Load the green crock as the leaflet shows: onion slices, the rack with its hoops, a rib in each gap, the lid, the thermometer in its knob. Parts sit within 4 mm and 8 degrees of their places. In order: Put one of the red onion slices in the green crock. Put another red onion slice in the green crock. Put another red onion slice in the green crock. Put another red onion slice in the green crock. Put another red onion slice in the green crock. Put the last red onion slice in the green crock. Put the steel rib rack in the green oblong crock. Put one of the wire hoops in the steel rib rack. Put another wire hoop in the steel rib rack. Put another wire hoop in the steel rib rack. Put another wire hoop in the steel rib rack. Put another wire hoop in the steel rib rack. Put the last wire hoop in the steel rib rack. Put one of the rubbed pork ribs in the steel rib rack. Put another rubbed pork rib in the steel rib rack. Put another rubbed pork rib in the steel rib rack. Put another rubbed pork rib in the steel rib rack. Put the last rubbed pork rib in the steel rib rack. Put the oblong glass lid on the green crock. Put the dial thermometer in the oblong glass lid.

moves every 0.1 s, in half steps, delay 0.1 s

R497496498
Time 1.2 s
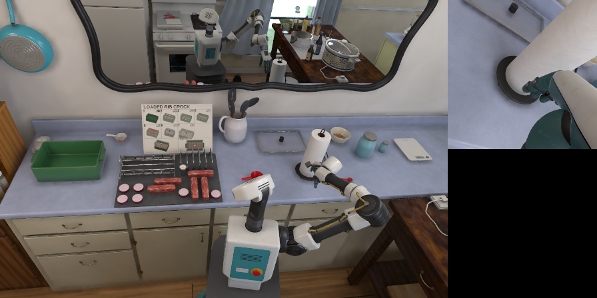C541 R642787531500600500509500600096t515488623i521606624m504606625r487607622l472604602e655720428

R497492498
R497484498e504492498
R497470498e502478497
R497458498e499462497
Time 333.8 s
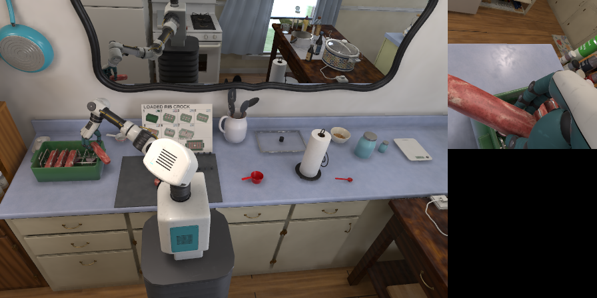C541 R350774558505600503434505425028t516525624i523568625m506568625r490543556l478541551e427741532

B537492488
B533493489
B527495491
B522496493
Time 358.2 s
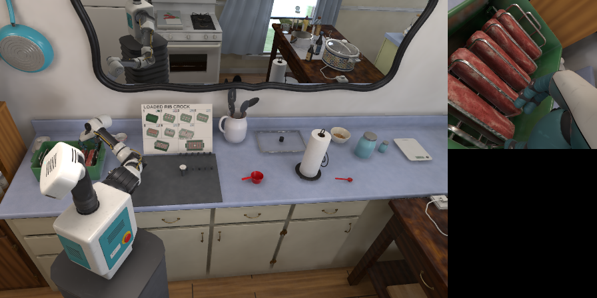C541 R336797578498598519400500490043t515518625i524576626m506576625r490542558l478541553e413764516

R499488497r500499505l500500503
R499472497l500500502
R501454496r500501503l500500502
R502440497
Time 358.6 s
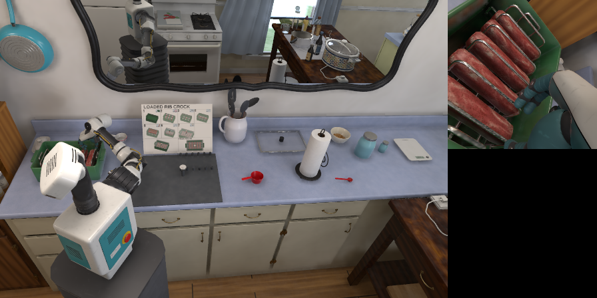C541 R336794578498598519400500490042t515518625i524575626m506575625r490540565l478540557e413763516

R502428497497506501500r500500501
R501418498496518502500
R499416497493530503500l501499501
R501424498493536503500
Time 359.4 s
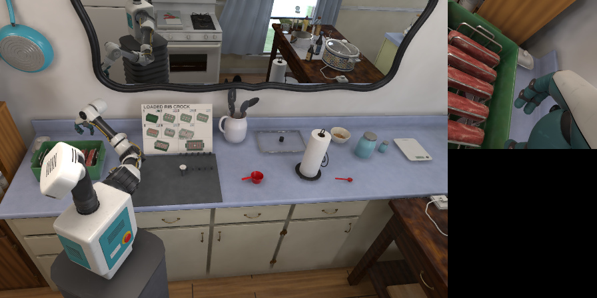C541 R336767578500599512403497524042t515518625i524575626m506575625r490540566l479539559e410756520

R501430498492540504500
R501432496493540503500
R501432496493538503500
R499432497493538503500
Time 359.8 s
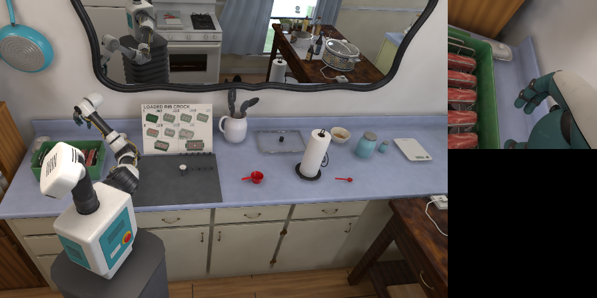C541 R336756578500600507412497546042t515518625i524575626m506575625r490540566l479539559e405754520

R501432498493538503500
R501432498493538503500
R502432497493538503500
R502432497493538503500
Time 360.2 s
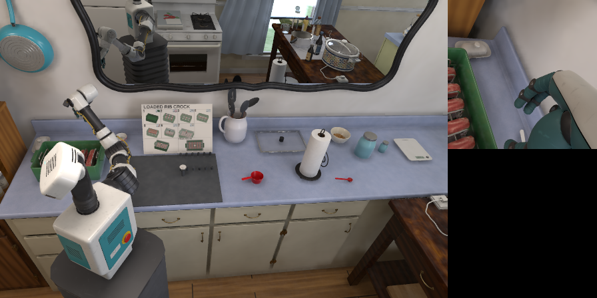C541 R336743578499600502427498568042t515518625i524575626m506575625r490540566l479539559e394749519

R502438497495534504500
R502450497496528502500
R502468497497518501500
hold
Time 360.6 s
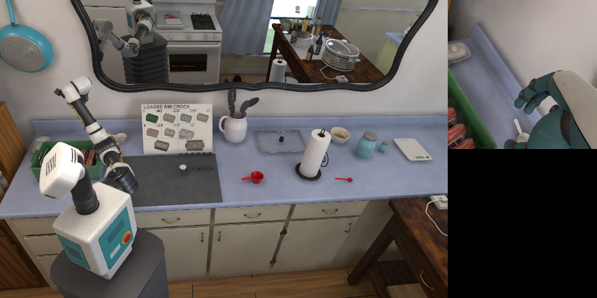C541 R336732578496600499445499583042t515518625i524575626m506575625r490540566l479539559e384742517

R502492497500502500500
hold
hold
hold
B492501498
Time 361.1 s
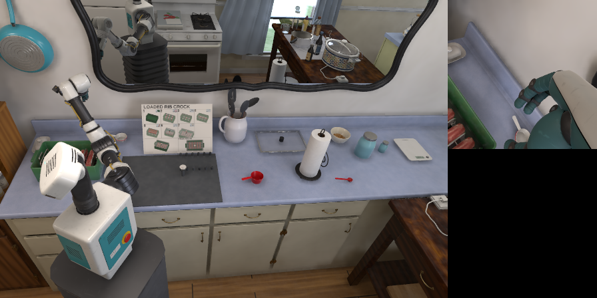C541 R336730578496600498448500585042t515518625i524575626m506575625r490540566l479539559e382741516

B478502494
B463504490
R520488489 B451505488
B444506486
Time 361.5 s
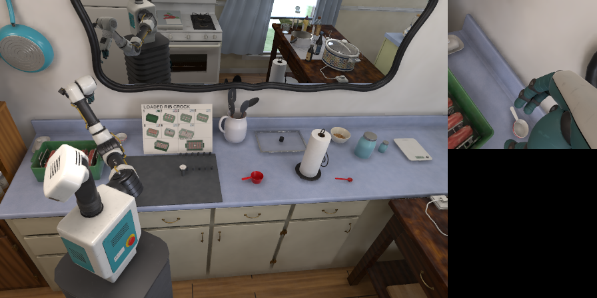C541 R352730573497600498450500587042t515518625i524575626m506575625r490540566l479539559e398741511

B442506485
B446506486
B454505489
B468504492
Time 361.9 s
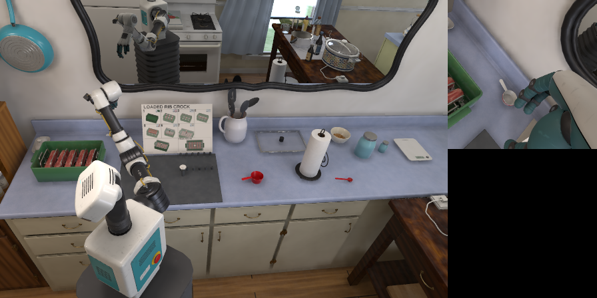C541 R378729564496600498453499588042t515518625i524575626m506575625r490540566l479539559e416741501

B484502495
B495499498
B499497499
B498494499
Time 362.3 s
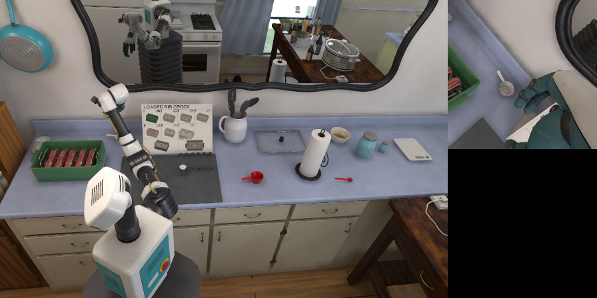C541 R384730562496600498454500589042t515518625i524575626m506575625r490540566l479539559e425740497

B495491497
B492488496
B491485495
B489482494
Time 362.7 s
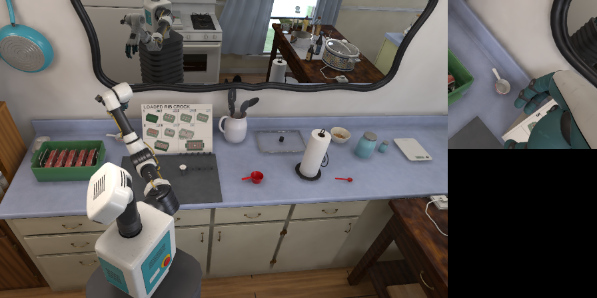C541 R390730565496600498455500589042t515518625i524575626m506575625r490540566l479539559e430741500

B488480493
B487478492
B485475491
B483472490
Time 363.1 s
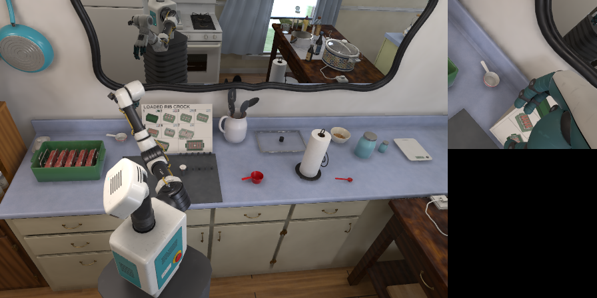C541 R404730573496600498457500590042t515518625i524575626m506575625r490540566l479539559e444741506

B482470490
B481469489
B480468488
B478465487
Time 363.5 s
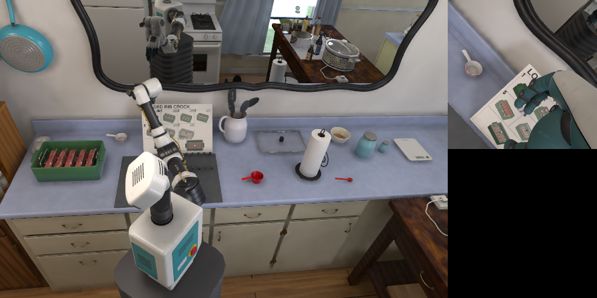C541 R421730581496600498460500592042t515518625i524575626m506575625r490540566l479539559e456741512

B478464487
B477463487
B477462487
B476461487
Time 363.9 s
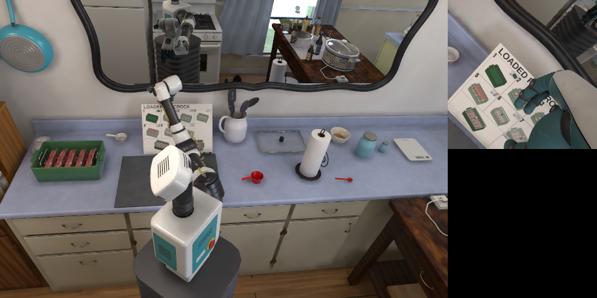C541 R444730590496600498463500593042t515518625i524575626m506575625r490540566l479539559e476741520

B476460486
B476460486
B475460486
B475460486
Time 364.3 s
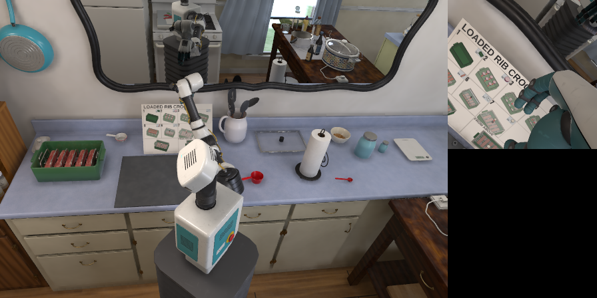C541 R472730601496600499468500595042t515518625i524575626m506575625r490540566l479539559e504741531

B476461486
B476461486
B476462486
B477462486
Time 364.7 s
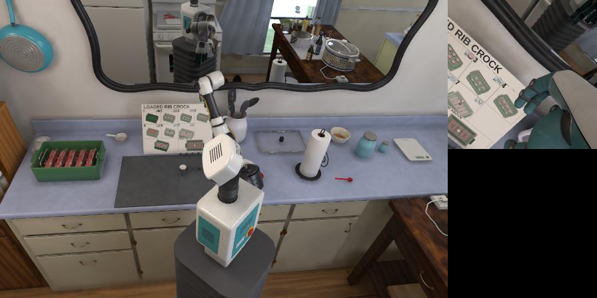C541 R495730609496600499471500596042t515518625i524575626m506575625r490540566l479539559e521741536

B478464487
B479465488
B480467489
B481468489
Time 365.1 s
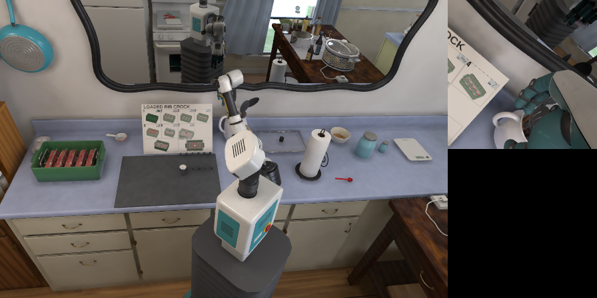C541 R518730616496600499475500597042t515518625i524575626m506575625r490540566l479539559e542741542

B482470489
B483473490
B484475491
B486477492
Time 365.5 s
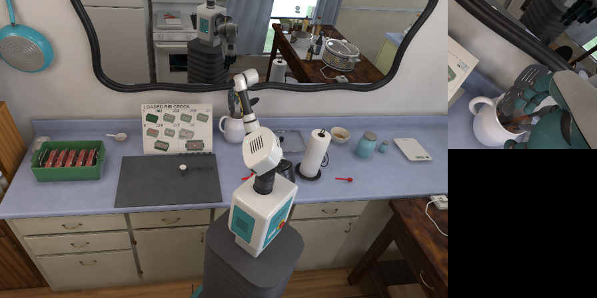C541 R540730621496600499478500598042t515518625i524575626m506575625r490540566l479539559e563741548

B488480493
B490482494
B491485495
B493488496
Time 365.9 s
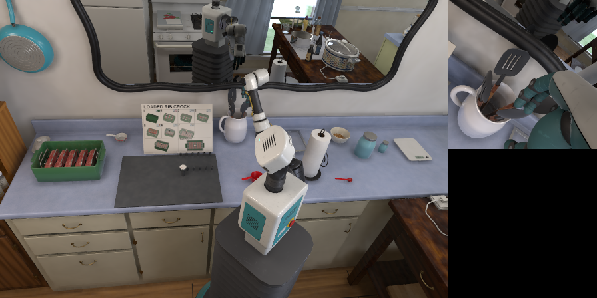C541 R551730624496600499480500598042t515518625i524575626m506575625r490540566l479539559e572741550

B494491497
B496494498
B498497499
hold
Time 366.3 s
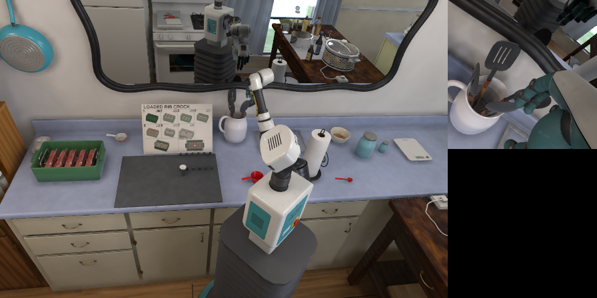C541 R556730625496600499480500598042t515518625i524575626m506575625r490540566l479539559e578741551

hold
hold
hold
hold
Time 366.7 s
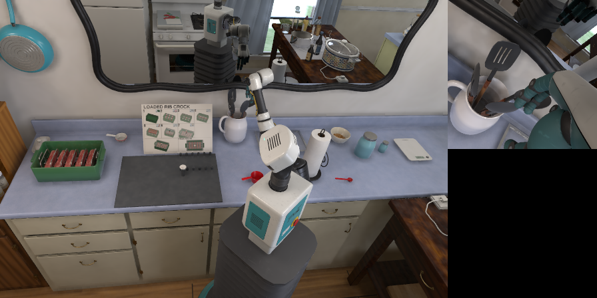C541 R556730625496600499480500598042t515518625i524575626m506575625r490540566l479539559e578741551

hold
hold
hold
R498496496
